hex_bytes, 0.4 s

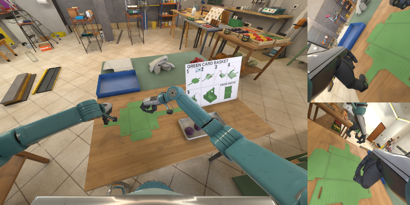R -43 502 374, -24 97 -1, -94 -23 25, 0, tips 18 40 107, 19 52 109, 6 43 74. L -257 500 335, -15 99 -2, 6 -1 -100, 29, tips 16 -16 107, 16 -77 107, 6 -44 74. Base. Head 0 48. Camera 1390, 0 74 67, 100 0 0

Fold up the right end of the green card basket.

7FD84583589D7856D0FFF7FF7F47F08077F27F68018027BE6FB7E288D7E8985620B20800800800800800800800800800800800800800800
